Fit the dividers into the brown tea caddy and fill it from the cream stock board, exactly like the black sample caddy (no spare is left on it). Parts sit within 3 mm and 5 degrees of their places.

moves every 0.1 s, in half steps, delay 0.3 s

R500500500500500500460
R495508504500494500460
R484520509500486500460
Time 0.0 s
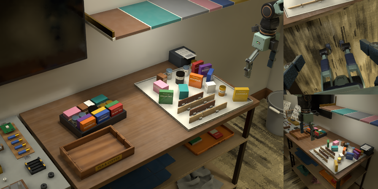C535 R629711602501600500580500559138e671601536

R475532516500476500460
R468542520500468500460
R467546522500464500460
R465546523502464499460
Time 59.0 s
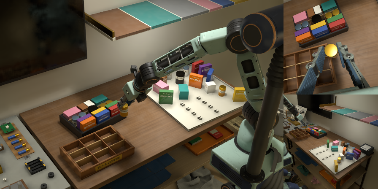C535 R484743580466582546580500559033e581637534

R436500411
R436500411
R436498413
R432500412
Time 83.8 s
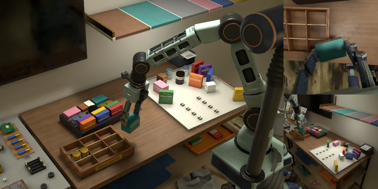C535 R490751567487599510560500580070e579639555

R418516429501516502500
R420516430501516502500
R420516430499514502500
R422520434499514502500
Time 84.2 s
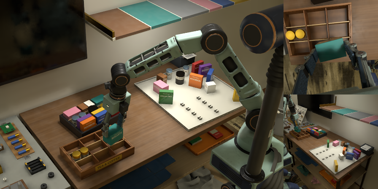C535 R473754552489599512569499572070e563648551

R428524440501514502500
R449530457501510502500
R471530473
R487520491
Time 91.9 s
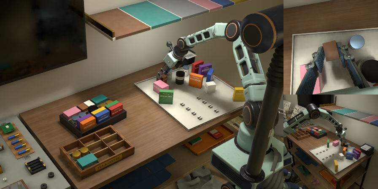C535 R532775698464587535570500571034e602670613

R500472500
R499444498
R497418490
R496408478
R492416452
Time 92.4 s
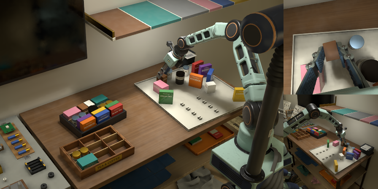C535 R533773698464587535570500571034e603669612

R486434425500502500500
R481468410
R478490400498502501500
R480504398498504501500
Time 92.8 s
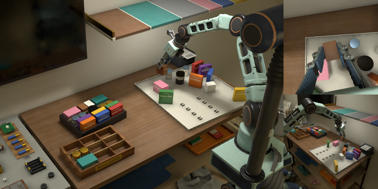C535 R532755693464586535570500571034e604658604

R480504398
R479504396
R480506398499502498500
R479506396498504501500
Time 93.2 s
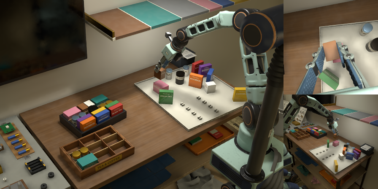C535 R527751671465586537572500569034e602646589

R477504394
R478504398499502498500
R475506397499502498500
R471506398
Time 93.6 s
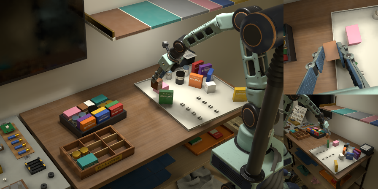C535 R523752648466586537573500568034e598639573

R468506399498504501500
R461506399
R458506402500502500500
R454508403499502498500
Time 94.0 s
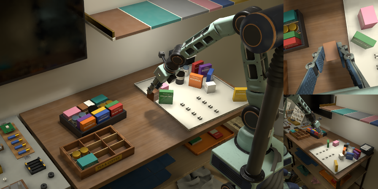C535 R519753628467586538574499567034e595635559

R448506405498502501500
R443506407498502501500e472508483
R441506407498502501500e466510485
R439508410500502500500e459514483
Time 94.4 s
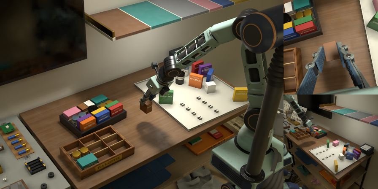C535 R509754604468586539576499565034e590634550

R440506412500502500500
R439506410
R441506413499502502500
R439508410499502502500
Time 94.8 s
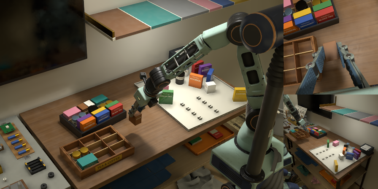C535 R496756584469587539577499564034e583636546

R441508413500502500500
R441510415500502500500
R447516420
R462526443501502502500
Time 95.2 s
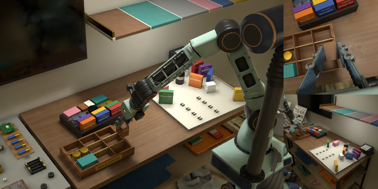C535 R483757564469587540578500562034e573641541

R478528467
R490518486
R497504497
R500500500
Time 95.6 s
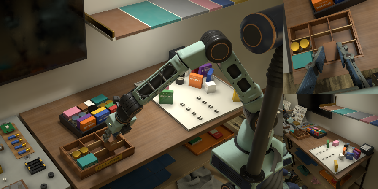C535 R472761548470586541580499560034e562648534

hold
R500502500
R499506502497500497500
R497512503
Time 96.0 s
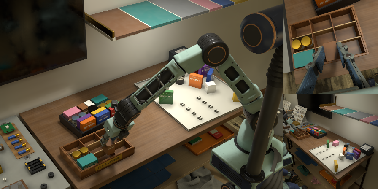C535 R471763546470586541580500560034e560649533

R499518502497500497500
R500522500
R500530500
R500538500
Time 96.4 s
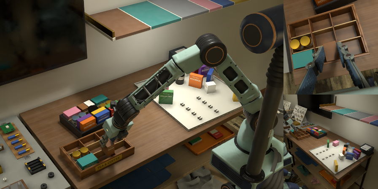C535 R470765546471587539580499560034e559650534

R499534498
R500526500
R500514500
hold
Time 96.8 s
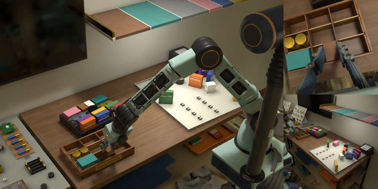C535 R470772546472588539580499560034e556653534

hold
hold
R500502500500500500513
hold
R500500500
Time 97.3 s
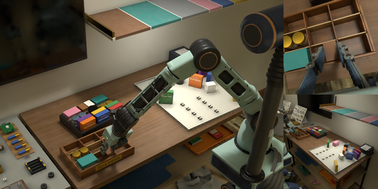C535 R470775546472588539580499560034e554655533

hold
R500494500
R502472501
R509450508
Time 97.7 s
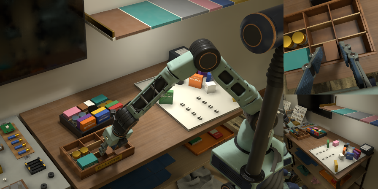C535 R470775546472588539580499560047e554655533

R533454534498502499500
R558472562495504497500
R571484577495506497500
R574492578495506497525
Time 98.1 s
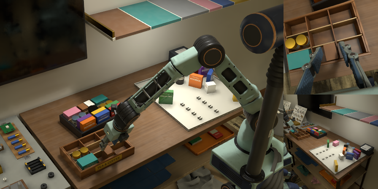C535 R472768548472588538580499561047e558652534

R576496579495508497500
R577498581495508497500
R576498579496506495500
R576496579496506495500
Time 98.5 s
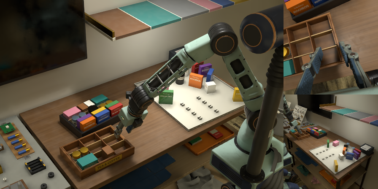C535 R488765564474590536582500557050e569643541

R574496578495508497500
R574496580495508497500
R576498579494506495500
R579498581494506495500
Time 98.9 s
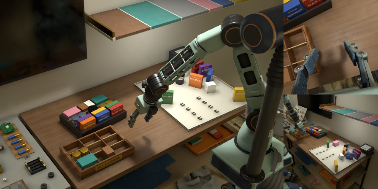C535 R504764582478591534585501553072e580638547

R576496579495506497500
R576496579497508497500
R576496579497508497500
R576496579494506495500
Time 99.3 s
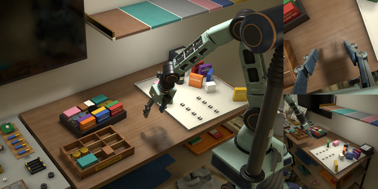C535 R521763599481593531587501549072e589635552

R576496579494506495500
R577498581497506497500
R576498579497506497500
R576496579497506497500
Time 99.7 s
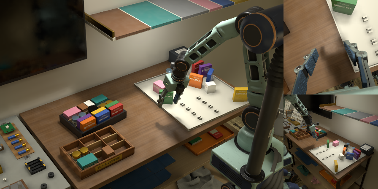C535 R538762617485595528590501545072e596634557

R576496578497506497500
R578496579494506495500
R576496579494506495500e521512544
R576496579497506497500
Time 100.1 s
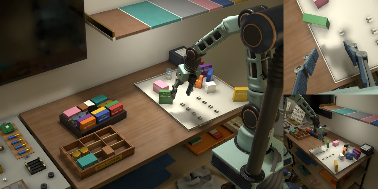C535 R554762634488596525591501540072e600635563

R578496579497508497500
R576496578497506497500
R576498578497506497500
R576498579495506497500
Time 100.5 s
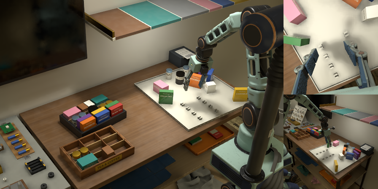C535 R571761651491597522593501536072e605637573

R574502578495506497500
R568508572497506497500
R552518553499506496500
R531526534
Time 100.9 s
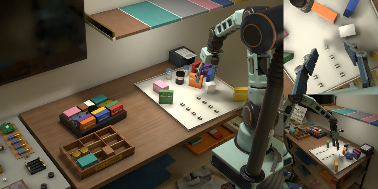C535 R587760669493598518595501532072e609642584

R513518515
R503506503
hold
hold
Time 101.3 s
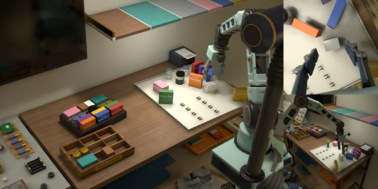C535 R597765679495599516596500529072e612648594

R499524504500498500500
R498546507
R498552507
R499540502
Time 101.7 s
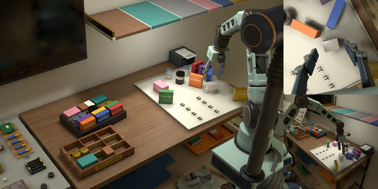C535 R597765679496598517596499529072e612649594

R498522501
R498506501
hold
R500500500501498502471
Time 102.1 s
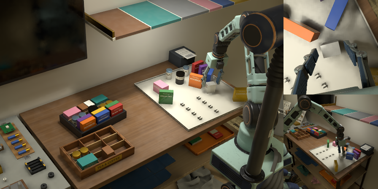C535 R597775680495599516595500530072e611653599

R500500500
R502500499498500501500
hold
hold
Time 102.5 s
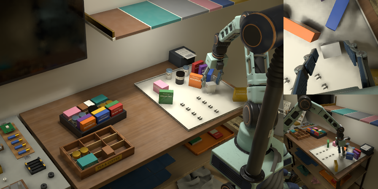C535 R596775681494598517595500531070e611653600

hold
R500496500
R500474500
R494448495
R470446471500490500500
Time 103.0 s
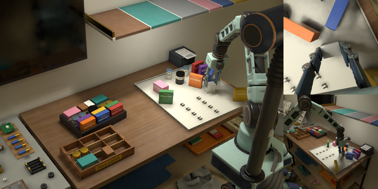C535 R596775680494599516595501530047e612653600

R443462444500480500500
R428478428500474500500
R424486422500472500500
R424494422500472500500
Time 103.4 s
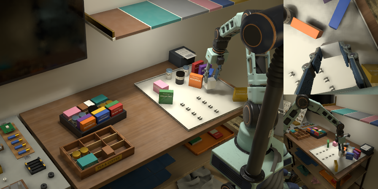C535 R594767678494599516594501533047e612649595

R424494422498470501500
R424494422498470501500
R424494422498470501500
R423494423498468501500
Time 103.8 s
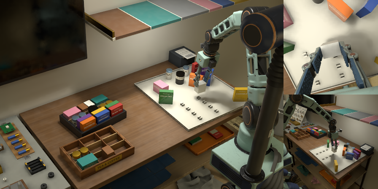C535 R578763661491598516586500552047e608642584

R423494423498468501500
R424494422500468500500
R422494421500468500500
R425494424498468501500
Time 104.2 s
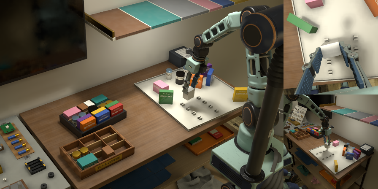C535 R561762644488598513571500570047e605639576

R424494422498466501500
R427494424498468501500
R424494422498468501500
R423494423500466500500e484502501
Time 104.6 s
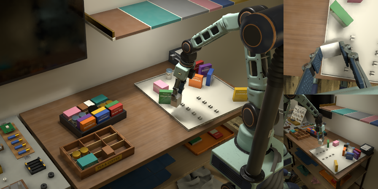C535 R544761627485598509552500586047e602637570

R424494422500466500500e480504504
R424494422498466501500
R424494422499468502500
R425494424499468502500
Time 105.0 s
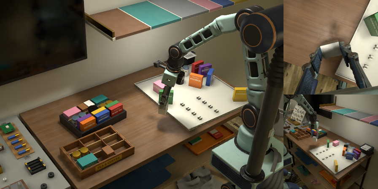C535 R528759610484599505528499596047e598637568

R424494422500466500500
R424494422500468500500
R426494422500470500500
R424494421499468502500
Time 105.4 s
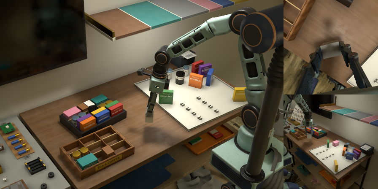C535 R512758593483599501503500600047e591638569

R424496421499468502500
R424494422499470502500
R424494422501470502500
R426494422500470500500
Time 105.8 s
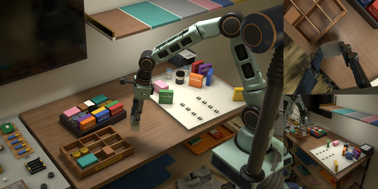C535 R495757576484599497479500598047e581643570

R426496422500472500500
R427500424501472502500
R433506430499476502500
R451516450499482502500
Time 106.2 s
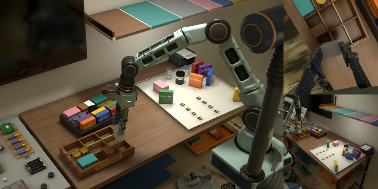C535 R479756558485599493457500590047e568649569

R470524469501490502500
R485518486501496502500
hold
hold
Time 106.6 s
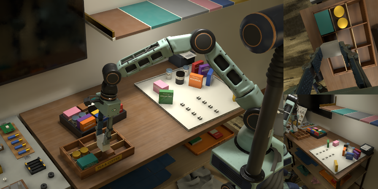C535 R465756544487599490442501582047e555659566

hold
hold
hold
R499508498500498500500
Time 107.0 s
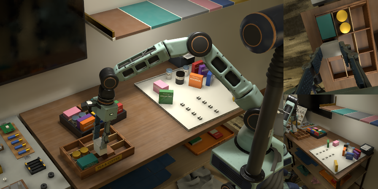C535 R463759542486599490440500580047e553660565

R497518497499498498500
R497526497
R498530499
R500540500
R500548500
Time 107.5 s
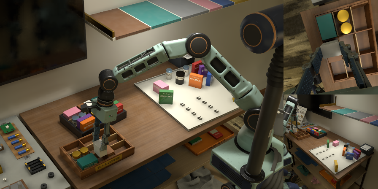C535 R462762541487599489439501579047e552662565

R500546500
R500536500
R500520500
hold
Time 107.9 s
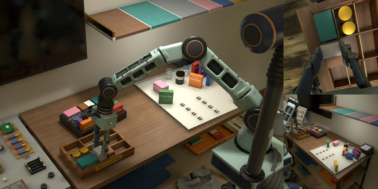C535 R462771541487599489439501579047e549665565

hold
R502500499500500500513
hold
R500500500
hold
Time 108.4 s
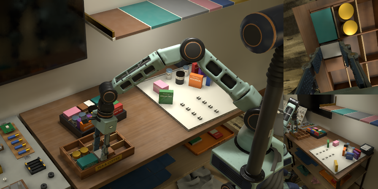C535 R462775541487599489439501579047e548667566

R500496500
R500472500
R504446507
R522438533499506502500
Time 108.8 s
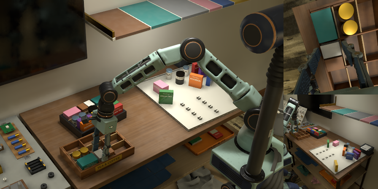C535 R462775541487599489439501579060e548667566

R544446562499512502500
R556466581498514501500
R559484587500514500488e561466536
R561492590500516500500
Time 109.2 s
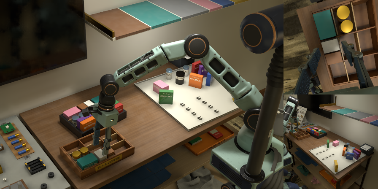C535 R464766544486598489440500580060e553661567

R565492591500518500500
R563494590498516501500
R563496590498516501500
R564494594500516500500
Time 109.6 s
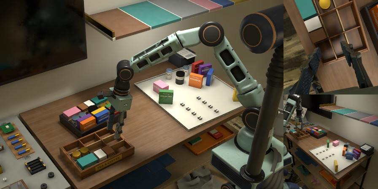C535 R477760563483598491450500587050e567653574

R563494590501516502500
R563494590501518502500
R564494589500516500500
R563494592500516500500
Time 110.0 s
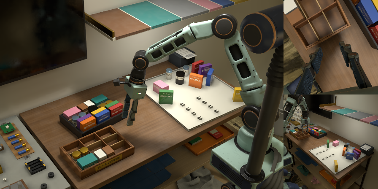C535 R491759583481598492461500592048e580647578

R563494592499516502500
R563494590499516502500
R565494591500518500500
R565494591500518500500
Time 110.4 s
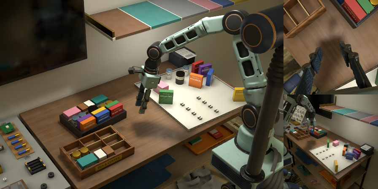C535 R505758603479598495474500596048e591644581

R563496590501516502500
R563496592501516502500
R563496592500518500500
R562498588500516500500
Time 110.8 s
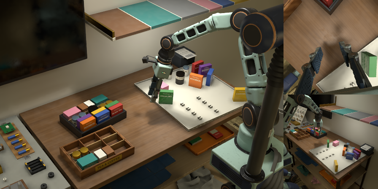C535 R519756622476597497486500599048e599644584

R556504581501514502500e530516531
R542518563501512502500
R524526539500508500500
R510518518
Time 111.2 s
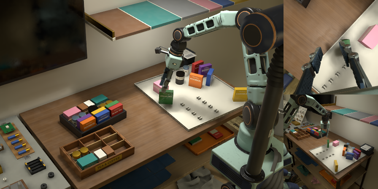C535 R532756642475597499498500600048e605646589

hold
R500500500
hold
R500502500
